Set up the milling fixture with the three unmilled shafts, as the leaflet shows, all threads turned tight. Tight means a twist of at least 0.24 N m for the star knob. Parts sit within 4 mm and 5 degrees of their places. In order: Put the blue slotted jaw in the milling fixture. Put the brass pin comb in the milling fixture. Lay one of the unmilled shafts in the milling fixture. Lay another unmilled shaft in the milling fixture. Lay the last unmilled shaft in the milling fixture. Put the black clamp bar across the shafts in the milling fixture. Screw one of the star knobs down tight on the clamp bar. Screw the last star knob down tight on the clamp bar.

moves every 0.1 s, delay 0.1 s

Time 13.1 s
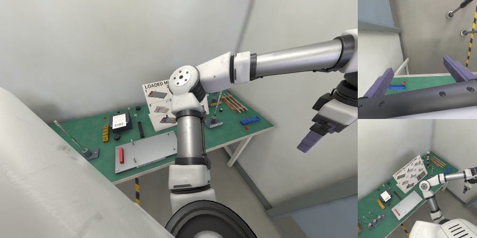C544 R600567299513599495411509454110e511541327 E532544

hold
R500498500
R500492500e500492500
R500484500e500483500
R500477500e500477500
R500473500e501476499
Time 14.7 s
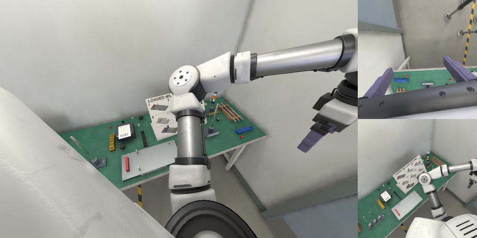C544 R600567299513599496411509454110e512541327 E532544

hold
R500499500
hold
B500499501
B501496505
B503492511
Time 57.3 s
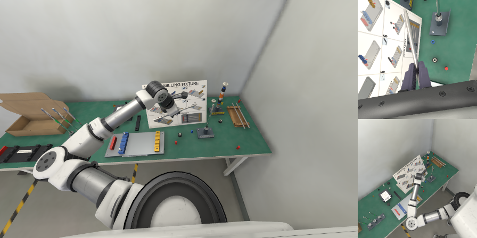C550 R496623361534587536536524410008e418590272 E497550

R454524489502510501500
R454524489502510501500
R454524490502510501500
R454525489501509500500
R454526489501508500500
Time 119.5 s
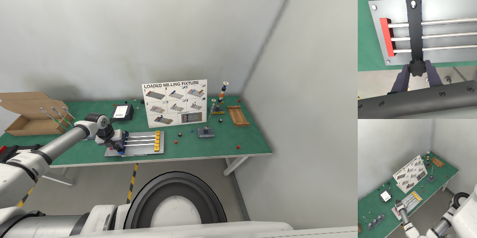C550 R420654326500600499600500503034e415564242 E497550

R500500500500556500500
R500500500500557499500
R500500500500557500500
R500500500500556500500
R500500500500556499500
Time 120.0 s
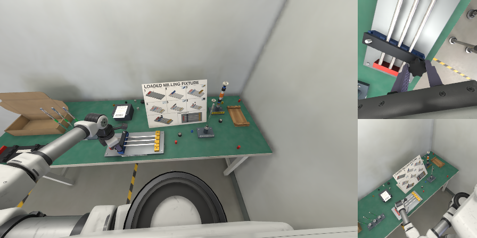C550 R420654326500600499553500415034e415564242 E497550

R500500500500557500500
R500500500500557500500e500503499
R500500500500556500500
R500500500500556500500
R500500500500556500500
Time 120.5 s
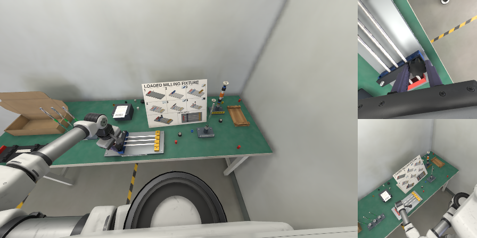C550 R420653326500600499445500417034e415565241 E497550

R500500500500556500500
R500500500500557500500
R500500500500553500500
R500500500500533500500
R500500500500512500500
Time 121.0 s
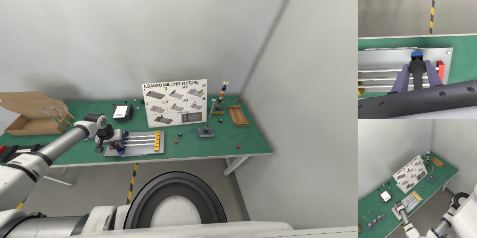C550 R420653326500600499401500489034e415565241 E497550

hold
hold
R500500500500500500512
hold
hold
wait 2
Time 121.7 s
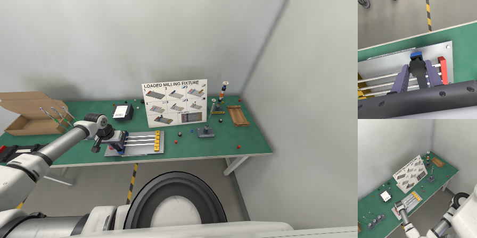C550 R420653326500600499400500493046e415565241 E497550

hold
R500500500500496500500
R500500500500477500500e500502501
R500500500500456500500
R500500500500446500500
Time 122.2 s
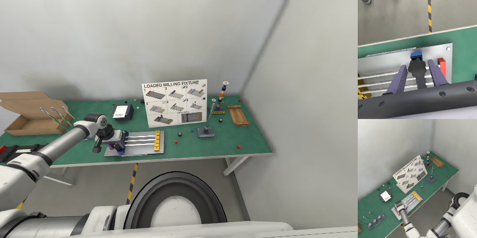C550 R420653326500600499404500471046e415565241 E497550

R500500500500444500500
R500500500500444500500e500500502
R500499500500444500500
R500500500500444500500
R500500500500444500500
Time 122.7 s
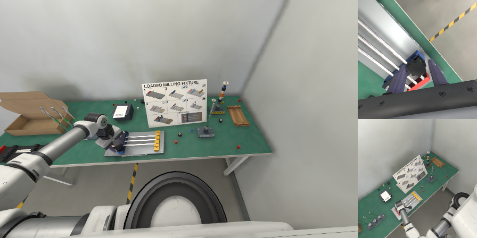C550 R420653326500600499476499403046e415564242 E497550

R500500500500443500500
R500500500500443500500e500500501
R501500500500444500500
R500500500500444500500
R500500500500444500500
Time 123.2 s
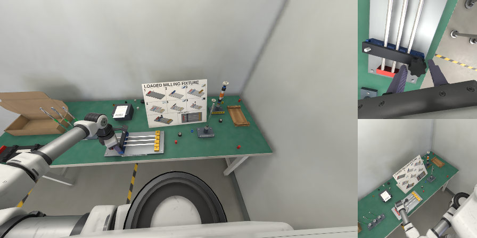C550 R420653326500600499572499430046e415563242 E497550

R500500500500444500500
R500500500500444500500e500500501
R500500500500443500500
R500500500500443500500
R500500500500444500500
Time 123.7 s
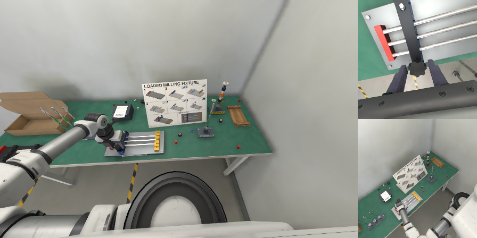C550 R420653326500600499596500527046e415562243 E497550

R500500500500444500500
R500500500500444500500
R500500500500444500500e500500500
R500500500500444500500
R500500500500443500500
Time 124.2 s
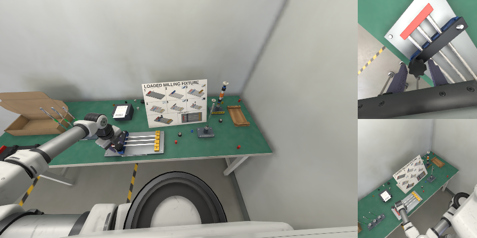C550 R420653326501600499526500597046e415561243 E497550

R500500500499443500500
R500500500499444500500
R500500500500444500500
R500500500500444501500e500498500
R500500500500447500500
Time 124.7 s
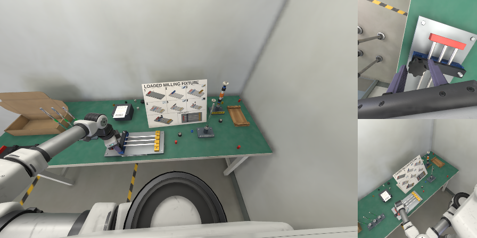C550 R420653326500600499429501571046e415559244 E497550

R500500500500467500500
R500500500499488500500
hold
R500500500500500500500
R500500500500500500460
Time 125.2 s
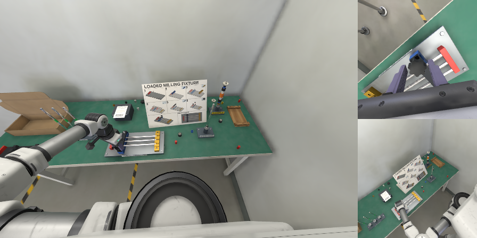C550 R420654326500600499407501537046e415559244 E497550

R500500500500500500460
R500500500500500500460
hold
R500500500500500500490
R500500500500500500490
R500500500500504500490
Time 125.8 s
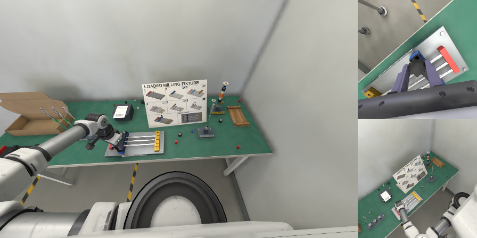C550 R420654326500600499407501537034e415559244 E497550

R500500500500523500500
R500500500500544500500
R500500500500554500500
R500500500500556500500
R500500500500557499500
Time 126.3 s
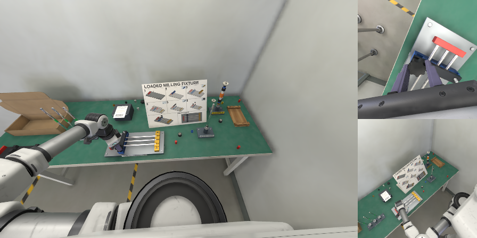C550 R420654326500600499448501585034e415560244 E497550

R500500500500557499500
R500500500500556499500
R500500500500556499500
R500500500500557499500e499508496
R500500500500557500500
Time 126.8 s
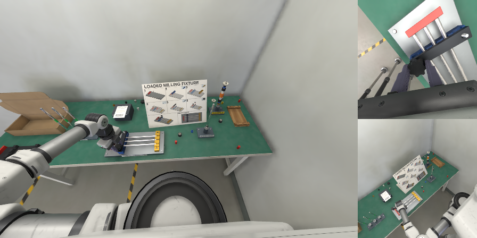C550 R420654326500600499557501582034e415562243 E497550

R500500501500556500500
R500500501500556499500
R500500501500557499500
R500500501500557499500
R500500501500556499500
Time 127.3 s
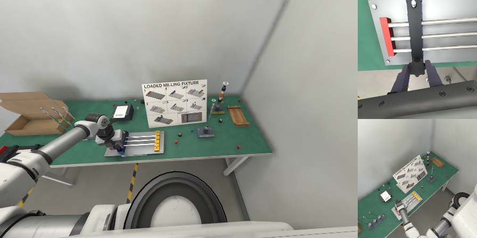C550 R420654326500600499600500503034e415563242 E497550

R500500501500556499500
R500500501500557499500
R500500501500557499500
R501500501500556499500
R501500501499556499500
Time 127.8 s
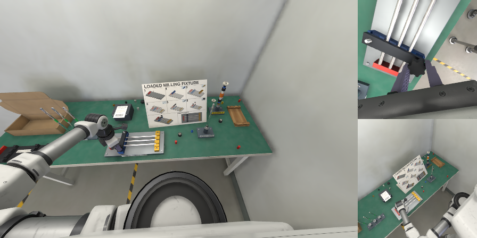C550 R420654326500600500553500415034e415564242 E497550

R501500500499557499500e500504501
R501500500499557499500
R501500500499556500500
R501500500499556500500
R501500500499557500500
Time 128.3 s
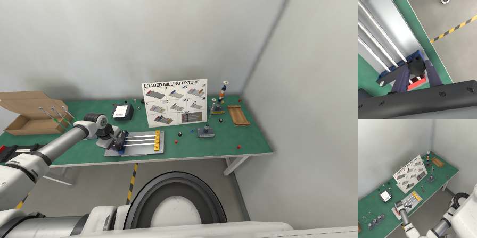C550 R420653326500600500454500411034e415564241 E497550

R500500500499557500500
R500500500500557500500
R500500500500553500500
R500500500500533500500
R500500500500512500500
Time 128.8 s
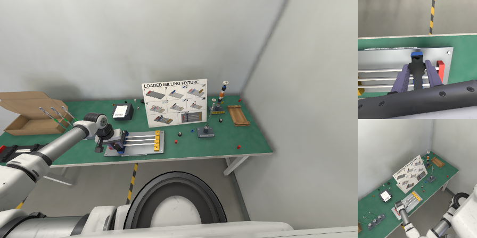C550 R420653326500600499401500489034e415565241 E497550

hold
hold
R500500500500500500512
hold
hold
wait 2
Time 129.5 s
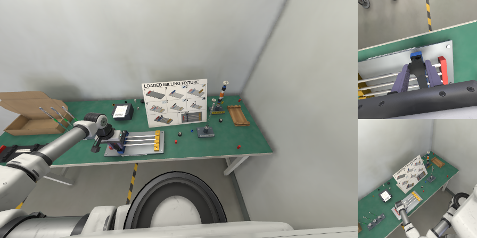C550 R420653326500600499400500494045e415565241 E497550

hold
R500500500500496500500
R500500500500477500500
R500500500499456500500e499502500
R500500500499446500500
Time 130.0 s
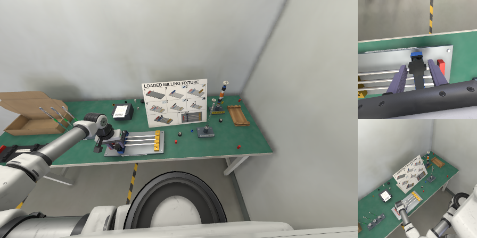C550 R420654326500600499408500462046e415566241 E497550

R500500500500444500500
R501501499500444500500
R500499500500443500500
R500500500500443500500
R500500500500444500500
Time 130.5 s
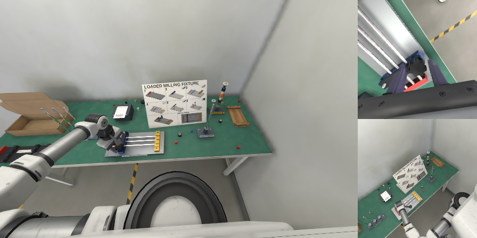C550 R420655326500600499497499400046e415566242 E497550

R500500500500444500500
R500500500500444500500
R500500500500444500500
R500500500499444500500
R500500500499443500500
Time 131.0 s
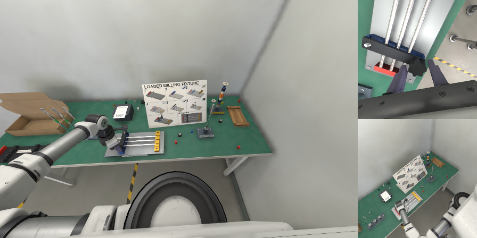C550 R420655326501600499578499438046e415565242 E497550

R500500500500443501500
R500500500500444501500e500501498
R500500500500444500500
R500500500500444500500
R500500500500444500500
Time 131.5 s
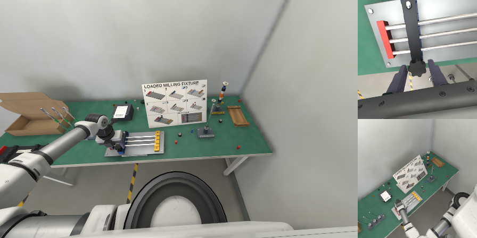C550 R420654326500600499593500537046e415564242 E497550

R501500500500444500500
R500500500500443500500
R500500500500443500500
R500500500500444500500
R500500500500444500500
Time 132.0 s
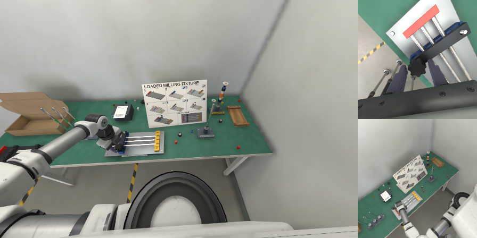C550 R420654326501600499515501599046e415562243 E497550

R500500500500444500500
R500500500499444500500
R500500500499444500500
R500500500500443501500e501497502
R500500500500447501500
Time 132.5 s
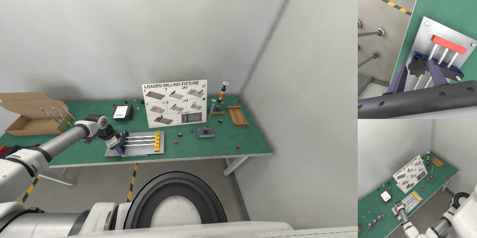C550 R420654326500600499422501563046e415559244 E497550

R500499500500467500500
R500499500500488500500
hold
hold
R500500500500500499460
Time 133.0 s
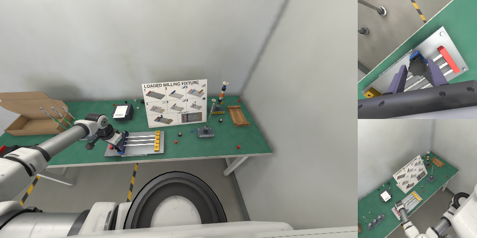C550 R420653326500600499407500538046e416558244 E497550

R500500500500500499460
R500500500500500500460
hold
R500500500500500500460
R500500500500500500490
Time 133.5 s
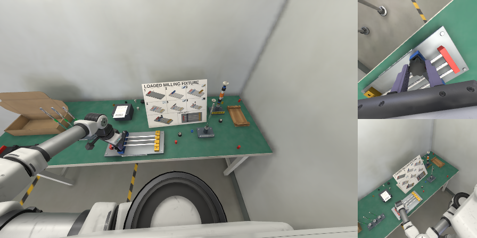C550 R420653326500600499407501537034e416559244 E497550

R500500500500504500490
R500500500500523500490
R500500500500544500500
R500500500500554500500
R500500500500556500500
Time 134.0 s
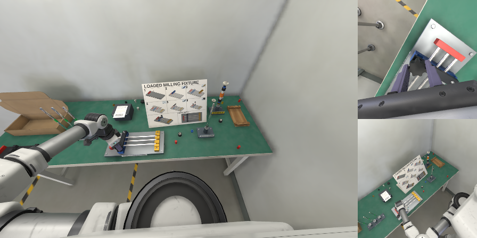C550 R420653326500600499439501580034e415559244 E497550

R500500500500557500500
R500500500500557500500e499507497
R500500500500556500500
R500500500500556500500
R500500500500557499500
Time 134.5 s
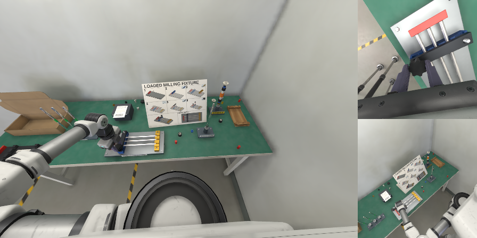C550 R420654326500600499538501592034e415562243 E497550

R500500500500557499500
R500500500500556500500
R500500501500556500500
R500500501500557499500
R500500501500557499500
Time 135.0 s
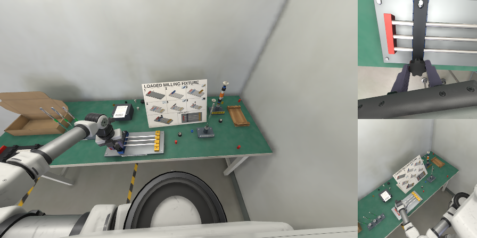C550 R420654326500600499600500503034e415563243 E497550

R500500500500556499500
R500500500500556499500
R500500500500557499500
R500500501500557499500
R500500500500556499500
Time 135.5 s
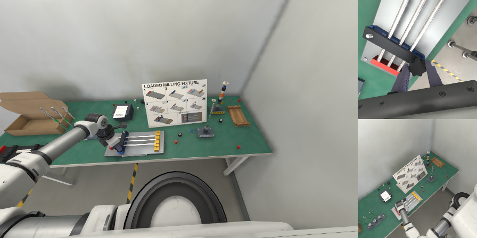C550 R420654326500600499561500421034e415564242 E497550

R500500500500556499500
R500500500499557500500e499507498
R500500500500557500500
R500500500500556500500
R500500500500556500500
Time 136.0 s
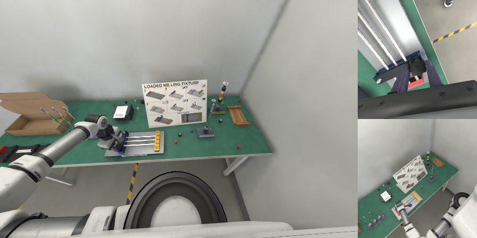C550 R420654326500600500463500407034e415566241 E497550

R500500500500557500500
R500500500500557500500
R500500500500556500500
R500500500500552500500
R500500500500534500500
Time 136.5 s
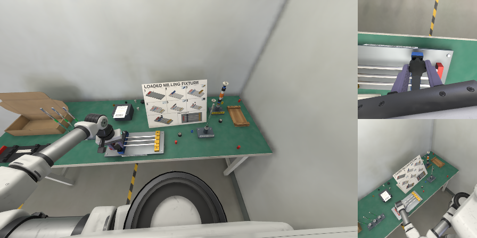C550 R420654326500600499401500483034e415566241 E497550

hold
hold
hold
R500500500500500500512
hold
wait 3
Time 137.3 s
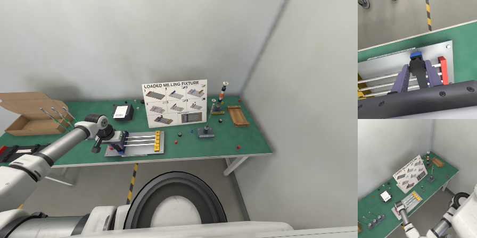C550 R420654326500600499400500494045e415566241 E497550

hold
R500500500500487500500
R500500500500465500500
R500500500500450500500
R500500500500445500500
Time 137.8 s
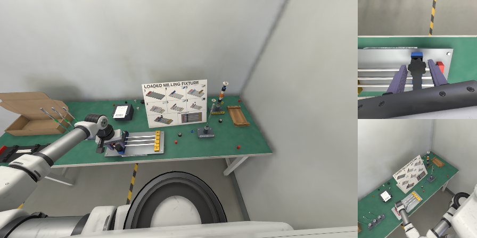C550 R420654326500600499417500444046e415566241 E497550

R500500500500444500500e500502500
R500500500500444500500
R500500500500444500500
R500500500500443500500
R500500500500443500500
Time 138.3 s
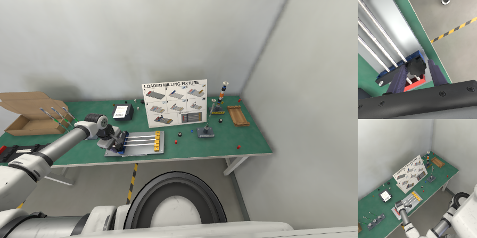C550 R420654326500600499496499400046e415565242 E497550

R500500500500444500500
R500500500500444500500
R500500500500444500500
R500501500500444500500e500501500
R500501500500444500500
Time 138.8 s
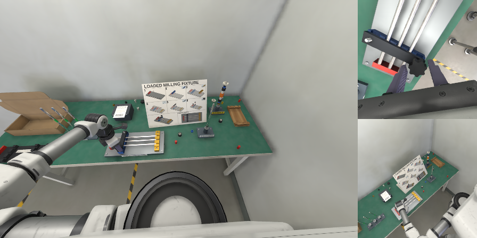C550 R420654326500600499584500446046e415564242 E497550

R500500500500443500500
R500499500500443500500
R501500500500444500500
R500501500500444500500
R500500500500444500500e500500501
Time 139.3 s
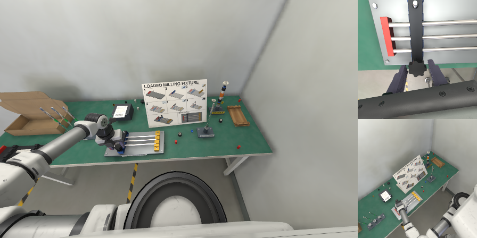C550 R420654326500600499584500555046e415562243 E497550

R500500500500444500500
R500500500500444500500
R500500500500443500500
R500500500500443500500
R500500500500444500500e500500500
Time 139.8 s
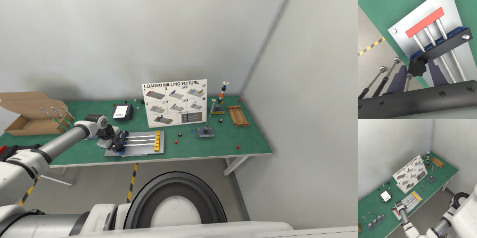C550 R420654326500600499495501600046e415561243 E497550

R500500500499444500500
R500500500499444500500
R500500500500444500500
R500500500500443500500
R500500500500456500500
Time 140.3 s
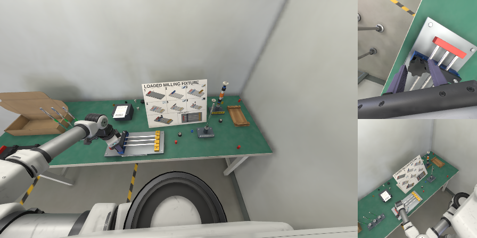C550 R420654326501600499416501555046e415560244 E497550

R500500500500478500500
hold
hold
R500500500500501500460
R500500500500501500460
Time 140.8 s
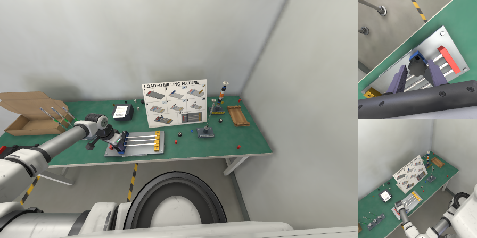C550 R420654326501600499408501538046e415559244 E497550

R500500500500500500460
hold
R500500500500500500490
R500500500500500500490
R500500500500504500490
R500500500500523500500
